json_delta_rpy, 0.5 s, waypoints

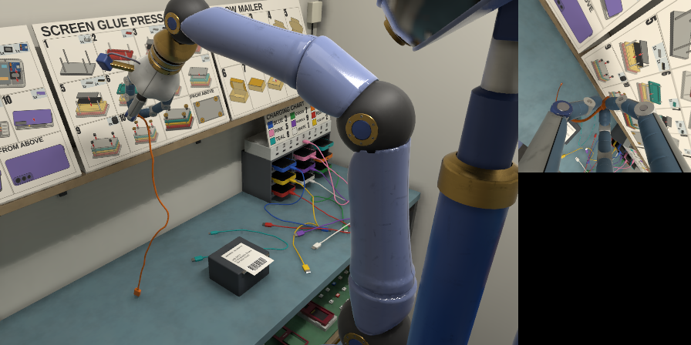R 580 40 493, 68 1 -73, 38 -86 34, 9, tips 0 -13 146, 9 5 143, -12 7 146. Base. Camera -123 492 759, 58 -68 -45, -76 -65 0

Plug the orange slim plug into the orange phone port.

{"arm": {"position": {"x": -2.9, "y": -1.3, "z": 68.1}, "rotation": {"roll": -0.4, "pitch": -3.7, "yaw": -1.1}, "grip": 0.00, "thumb": {"thumb_x": 0.0, "thumb_y": 4.2, "thumb_z": -2.1}, "index": {"index_x": -0.3, "index_y": -0.7, "index_z": -0.2}, "middle": {"middle_x": 3.5, "middle_y": -5.3, "middle_z": -2.4}}}
